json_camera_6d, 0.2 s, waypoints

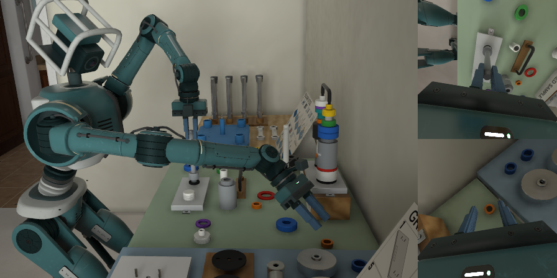R 282 206 1085, 63 74 -24, -59 26 -77, 46. L -58 -11 1430, 4 96 29, 99 -1 -12, 16. Base. Camera 596, -5 -95 -29
{"right": {"position": [0.282, 0.206, 1.085], "rotation": [0.504, -0.624, -0.597, -0.590, 0.256, -0.766], "gripper": 0.046}, "left": {"position": [-0.058, -0.011, 1.430], "rotation": [0.115, -0.292, 0.949, 0.992, -0.009, -0.123], "gripper": 0.016}, "base": [0.000, 0.000, 0.000]}

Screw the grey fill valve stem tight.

{"right": {"position": [0.281, 0.206, 1.084], "rotation": [0.514, -0.615, -0.598, -0.586, 0.257, -0.768], "gripper": 0.046}, "left": {"position": [-0.057, -0.011, 1.429], "rotation": [0.762, -0.221, 0.609, 0.647, 0.197, -0.737], "gripper": 0.000}, "base": [0.001, -0.001, 0.000]}
